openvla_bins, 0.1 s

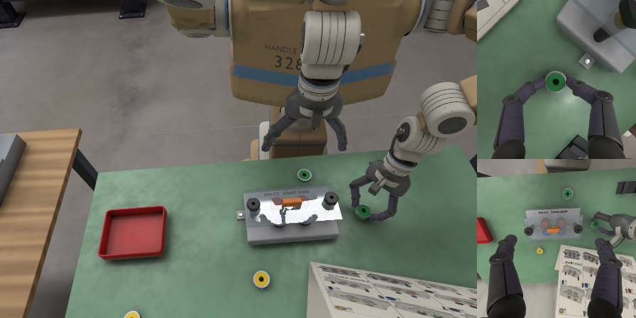R 128 -26 594, 4 56 83, 100 0 -5, 126, tips 0 -74 146, 0 74 147. L 311 123 751, -18 72 67, -69 -58 43, 31, tips 0 23 146, 0 -25 146. Base. Camera 731, -5 -56 -82

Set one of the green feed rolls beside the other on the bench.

128 128 128 128 128 128 255 128 128 128 128 128 128 127 125 124 128 128 128 33 128 128 128 128 128 128 128 128 128
